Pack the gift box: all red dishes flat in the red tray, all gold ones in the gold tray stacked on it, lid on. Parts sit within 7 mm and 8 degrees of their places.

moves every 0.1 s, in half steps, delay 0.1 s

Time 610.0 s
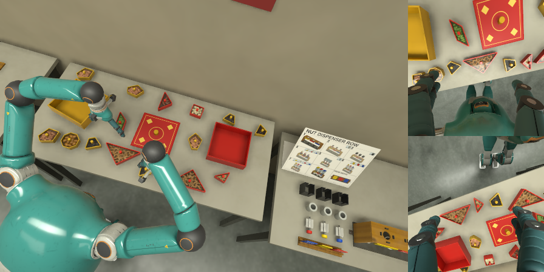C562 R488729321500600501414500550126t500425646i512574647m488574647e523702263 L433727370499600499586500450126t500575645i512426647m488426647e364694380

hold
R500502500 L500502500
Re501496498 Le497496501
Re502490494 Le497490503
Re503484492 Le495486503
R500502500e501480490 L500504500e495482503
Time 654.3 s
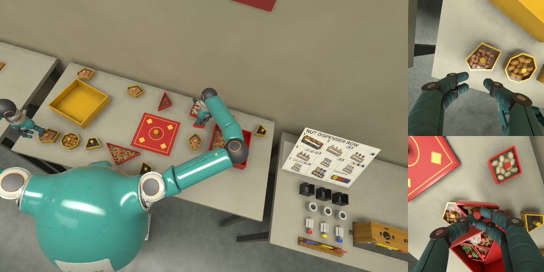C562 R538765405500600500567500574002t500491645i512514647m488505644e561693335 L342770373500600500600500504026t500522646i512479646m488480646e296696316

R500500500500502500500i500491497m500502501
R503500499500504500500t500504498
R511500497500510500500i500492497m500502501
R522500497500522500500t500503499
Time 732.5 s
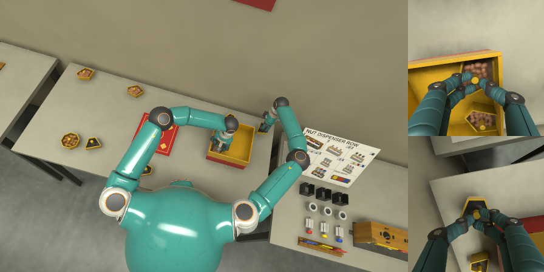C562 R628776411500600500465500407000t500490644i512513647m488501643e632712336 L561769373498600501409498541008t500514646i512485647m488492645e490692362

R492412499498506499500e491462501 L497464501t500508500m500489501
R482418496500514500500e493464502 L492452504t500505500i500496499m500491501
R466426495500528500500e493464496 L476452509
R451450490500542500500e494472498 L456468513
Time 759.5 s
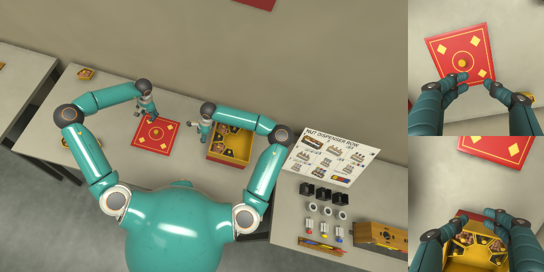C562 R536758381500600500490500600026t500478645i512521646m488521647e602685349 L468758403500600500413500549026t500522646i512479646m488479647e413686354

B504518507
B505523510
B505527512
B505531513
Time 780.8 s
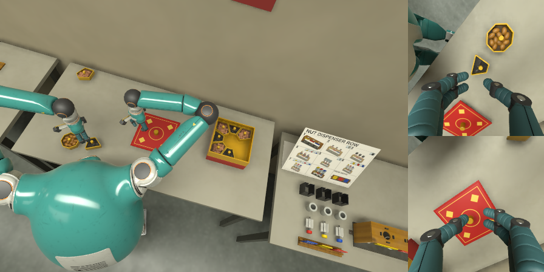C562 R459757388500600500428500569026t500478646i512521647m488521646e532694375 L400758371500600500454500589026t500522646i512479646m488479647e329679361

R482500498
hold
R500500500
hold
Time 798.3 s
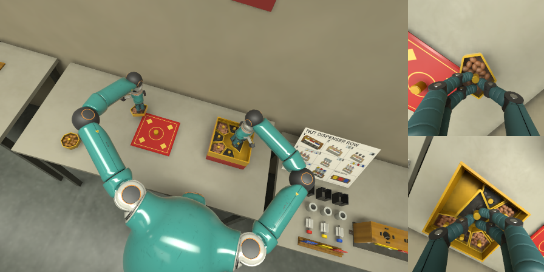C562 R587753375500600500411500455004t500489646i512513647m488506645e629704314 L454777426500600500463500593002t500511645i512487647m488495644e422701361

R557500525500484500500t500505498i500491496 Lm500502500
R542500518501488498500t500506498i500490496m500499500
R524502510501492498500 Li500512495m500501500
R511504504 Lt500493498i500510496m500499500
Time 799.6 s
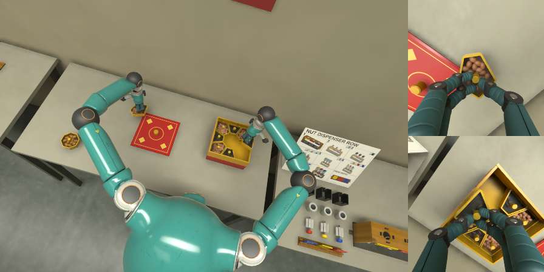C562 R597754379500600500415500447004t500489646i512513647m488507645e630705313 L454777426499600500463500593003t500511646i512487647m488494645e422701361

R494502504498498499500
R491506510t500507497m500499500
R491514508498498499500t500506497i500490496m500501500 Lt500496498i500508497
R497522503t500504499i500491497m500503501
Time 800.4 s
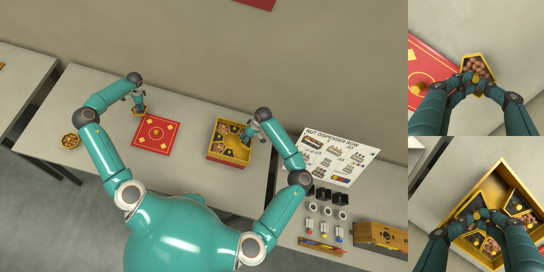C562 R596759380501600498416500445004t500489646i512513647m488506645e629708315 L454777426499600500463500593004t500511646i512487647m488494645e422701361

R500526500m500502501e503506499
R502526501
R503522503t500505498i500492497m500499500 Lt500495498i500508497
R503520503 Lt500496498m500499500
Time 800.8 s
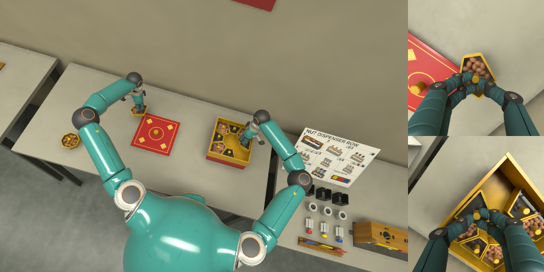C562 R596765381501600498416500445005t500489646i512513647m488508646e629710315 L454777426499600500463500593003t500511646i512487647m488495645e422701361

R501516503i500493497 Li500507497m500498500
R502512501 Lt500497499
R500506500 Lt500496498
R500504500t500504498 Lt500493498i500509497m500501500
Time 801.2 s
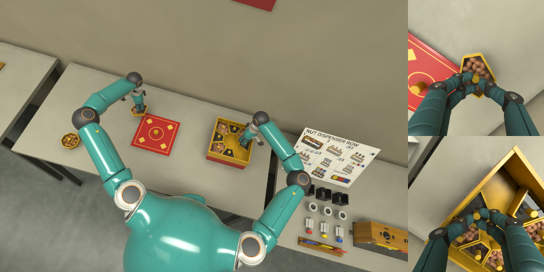C562 R597768381501600498416500445004t500489646i512513647m488507645e629712315 L454777426500600500463500593004t500512646i512487647m488493645e422701361

Lt500492497i500509496m500502499
Ri500492497 Lt500492497i500510496m500503499
Rt500505498i500491497 Lt500493497i500509496
Rt500507497i500490496m500498499 Lt500494497m500500501
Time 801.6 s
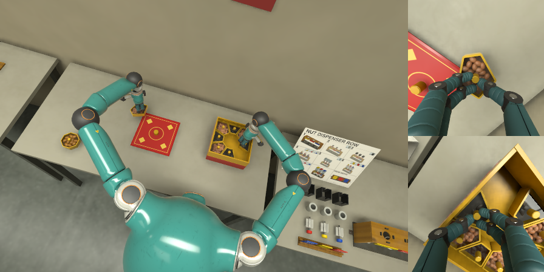C562 R597769381501600499416500445004t500489646i512513647m488507645e629712315 L454777426500600500463500593002t500511646i512487647m488495644e422701361

Lt500495498i500508497
hold
Lm500499500
Lt500496498
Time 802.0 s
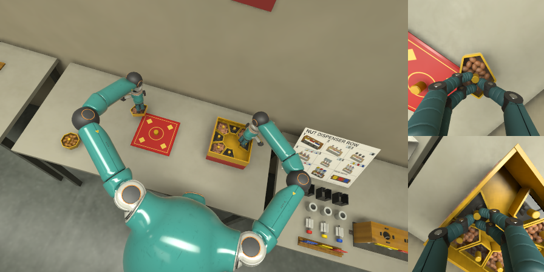C562 R597769381501600498416500445003t500489645i512513647m488505644e629712315 L454777426499600500463500593003t500511646i512487647m488495645e422701361

Rt500505498i500492497 Li500507497m500499500
R500502500t500502499i500497499 L503496499m500499500
Rt500499500i500501500m500501500 L508490496500502500500t500495498i500509497
R501500498t500498500i500502500m500503500 L520478492500508500500t500493497i500510496m500501499
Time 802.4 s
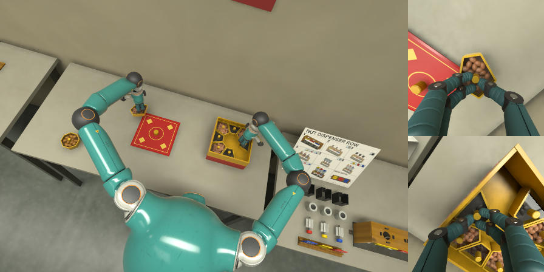C562 R597769381501600499416500445004t500489645i512513647m488505644e629712315 L454777425499600500463500593004t500511646i512487647m488494645e422701361

R501498498t500497500i500503500m500504500 L535462484500512500500t500492497i500511496m500502499
R500490500t500496500i500504500m500505500 L554446478500518500500m500502499
R500482500t500491500i500508500m500511502 L566434471500522500500
R503464492i500505500m500511502 L576432466500526500500
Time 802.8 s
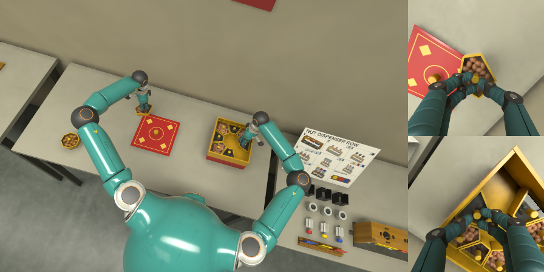C562 R597767381501600498416500445015t500483646i512518647m488512645e629711315 L465766421500600501475499597002t500510645i512487647m488495644e423697360

R504450480 L580434463500528500500
R508452458m500505501 L582448464498528499500t500493497i500510496
R513468437 L582464464498528499500
R520484414499500502500e557482435 L582480464500528500500t500494498e535482514
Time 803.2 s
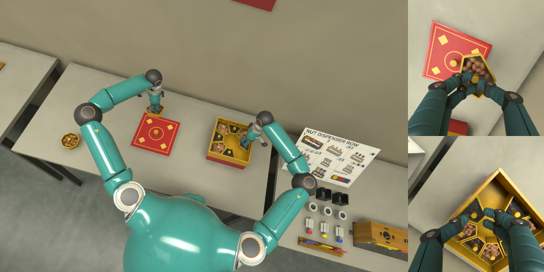C562 R598759375501600499416500445025t500478646i512521647m488520646e632707311 L480755414500600500493500600002t500510645i512487647m488495644e426693361

R521494399e562484421 L582492464500528500500
R521498391e557488416 L580498463498528499500
R521498391499500502500 L580498463498528499500
R521500391 L582500464500528500500t500494498i500509497m500499501
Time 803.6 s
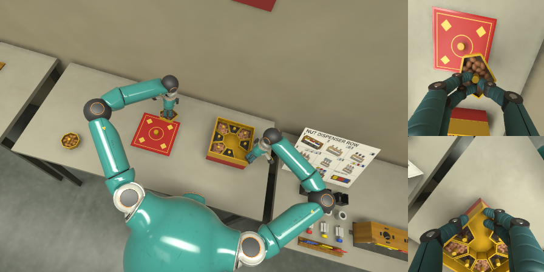C562 R602757353500600500416500445026t500478646i512521647m488521647e644704295 L497753406500600500515500599002t500511646i512487647m488495644e434690364

R521502391 L582502464500528500500t500495498
R523500394499500502500 L579500465501526498500
R521498398 L580498463499526497500t500496498i500508497m500499500
R516500415 L580498463500528500500
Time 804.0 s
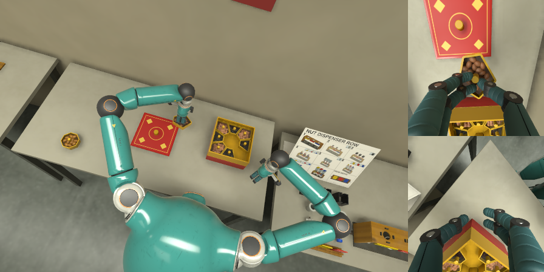C562 R607757330500600500416500445026t500478646i512521647m488521647e653702274 L514753398500600501534499594003t500511646i512487647m488494645e445689368

R513500435 L579500465500528500500t500497499i500507498m500498501
R509500461 L579502465500528500500t500496499i500508497m500499501
R504498480500500500500 L581500466500528500500t500495498i500509497e570492506
L581500466500528500500i500508497m500501500
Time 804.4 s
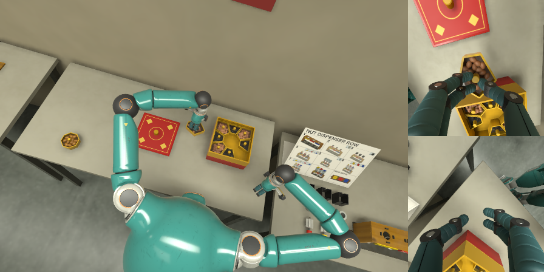C562 R609757317500600500416500445026t500478646i512521647m488521647e655700258 L534753389500600500556500583004t500511646i512487647m488493646e462689371

R501500498 L579498465500526500500t500496498i500507497m500500499
L580498463501528498500i500506498m500499500
L580500463501528498500t500497499
L579500465500528500500t500495498i500507497m500501500
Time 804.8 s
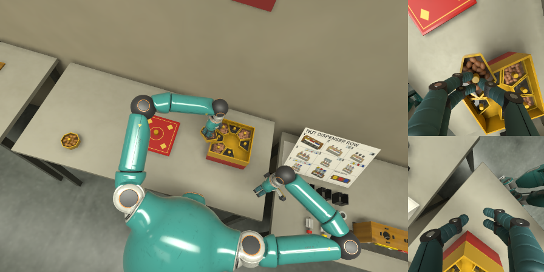C562 R609757317500600500416500445026t500478646i512521647m488521647e655700258 L551753381500600501572500570004t500512646i512487647m488493645e477689371

L582500464500528500500t500494498i500508497
L582500464500528500500
L580498463501528498500
L579498465501526498500t500495498i500507497
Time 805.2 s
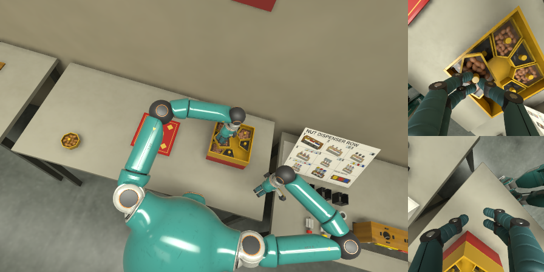C562 R609757317500600500416500445026t500478646i512521647m488521647e655700258 L566753374499600500583500555003t500511646i512487647m488494645e490691369

L579500465500526500500m500499500
L576500466500526500500t500496498
L571500469501524498500
L557500475501520498500
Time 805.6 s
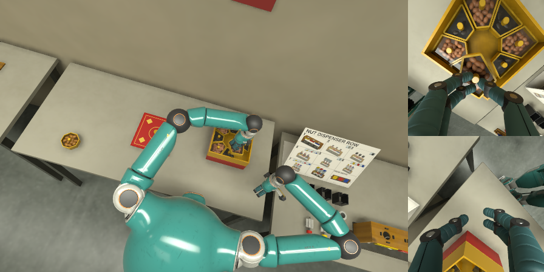C562 R609757317500600500416500445026t500478646i512521647m488521647e655700258 L585753366500600500593500536004t500511646i512487647m488493645e511695361

L540502482500516500500t500494498i500508497m500501500
L525502489t500492497i500509496m500502499
L512504496501504498500i500510496
L504502499
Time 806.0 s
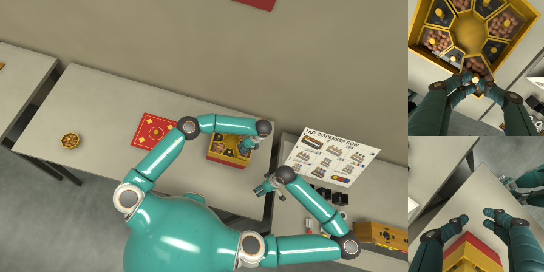C562 R609757317500600500416500445026t500478646i512521647m488521647e655700258 L591754363500600500596500529003t500511646i512487647m488495644e517696357

L500502500t500494498i500509497
hold
hold
Lt500495498i500509497
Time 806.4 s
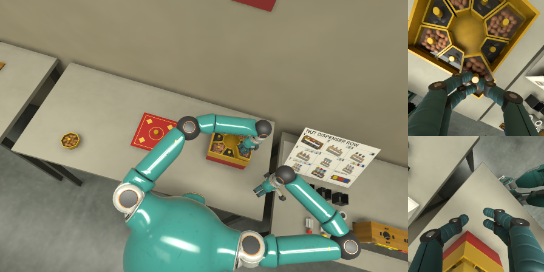C562 R609757317500600500416500445026t500478646i512521647m488521647e655700258 L591754363501600500596499528003t500511646i512487647m488495644e517696357

Li500508497m500499501
Lt500496498
hold
L500500500499500502500t500497498i500507497m500499500
L499502504499496504500
L497504509496492505500t500495498i500508497
L496504511494490504500t500492497i500509496m500502499
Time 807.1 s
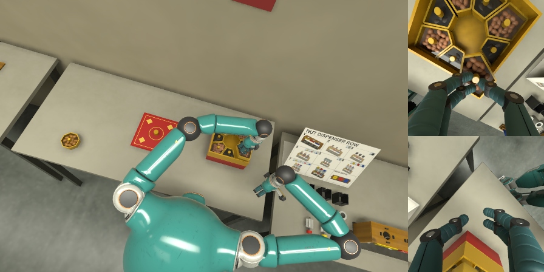C562 R609757317500600500416500445026t500478646i512521647m488521647e655700258 L591754364499600499595501530004t500512646i512487647m488493645e517697357

L497506509494492504500t500490496i500511495m500504498
L498514506497494503500i500512495
L499522502
L501524496t500492497m500501500
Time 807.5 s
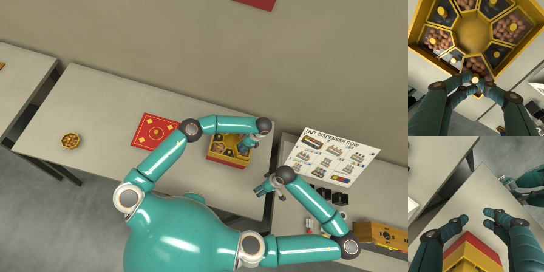C562 R609757317500600500416500445026t500478646i512521647m488521647e655700258 L590758365496600496593505535001t500510645i512487647m488497643e519700356

L505522491i500512496
L504522493
L501524496t500493497i500511496m500499500
L499526497t500494498i500510496m500499501
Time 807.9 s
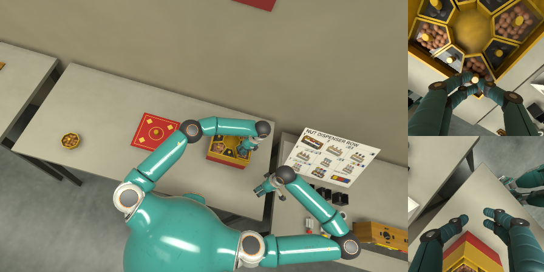C562 R609757317500600500416500445026t500478646i512521647m488521647e655700258 L591762364496600496593505535001t500510645i512487647m488497643e519701356

L500526500t500495498i500509496m500498501
L502522501
L501520498t500495498i500508497m500498501
L501516498t500496498
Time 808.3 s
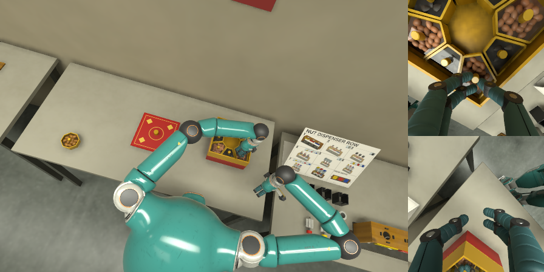C562 R609757317500600500416500445026t500478646i512521647m488521647e655700258 L591767364496600496593505535002t500511646i512487647m488495644e519704357

L500510500
L500506500
L500504500i500509497
Lt500494498
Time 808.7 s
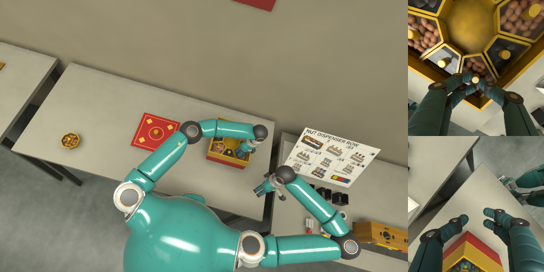C562 R609757317500600500416500445026t500478646i512521647m488521647e655700258 L591769364496600496593505535003t500511645i512487647m488494645e519705357

Li500510496m500501499
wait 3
L500504500t500497499i500505498
Lt500499500i500500501
Lt500502500i500499500m500498500
L500500500t500503500i500498500m500496500
L500494500t500505500i500496499m500495500
L498486499t500510500i500492499m500490501
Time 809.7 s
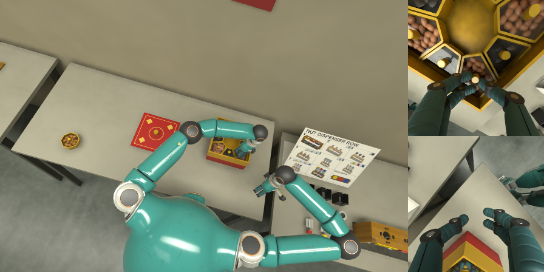C562 R609757317500600500416500445026t500478646i512521647m488521647e655700258 L591769364496600496593505535008t500514645i512484647m488492644e520705357

L496470501t500509500m500489502
L487460500i500497500m500490502
L470464501t500502500
L451474503e449466527
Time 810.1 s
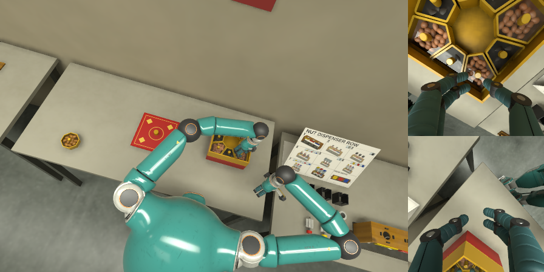C562 R609757317500600500416500445026t500478646i512521647m488521647e655700258 L589763364496600496593505535025t500522646i512479646m488482646e518702358

L429486504m500498501
L412494505500500500500
L404500504
L401500505
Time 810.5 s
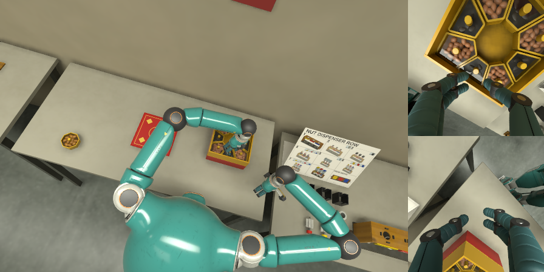C562 R609757317500600500416500445026t500478646i512521647m488521647e655700258 L573760365497600497593504535026t500522646i512479646m488479647e503696366

L401500505500500500500
L401500505
L399500505
L399500505
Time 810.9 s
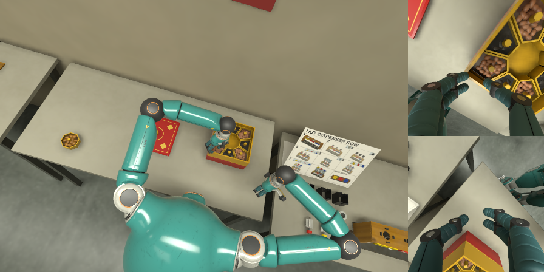C562 R609757317500600500416500445026t500478646i512521647m488521647e655700258 L552760366497600497593503536026t500522646i512479646m488479647e482693372

L399498505e401490499
L401498505500502500500e402486491
Re497494501 L401500505
L399502505
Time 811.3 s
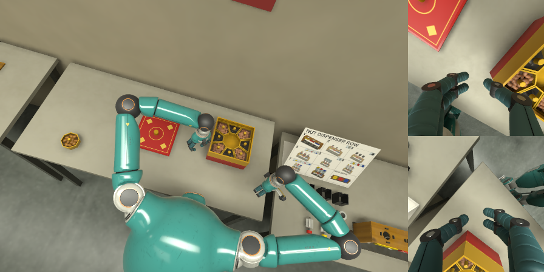C562 R609758317500600500416500445026t500478646i512521647m488521647e655700258 L527761367498600497594503535026t500522646i512479646m488479647e455691371

L401496505
L399502505
L401500505502500501500
L401500505
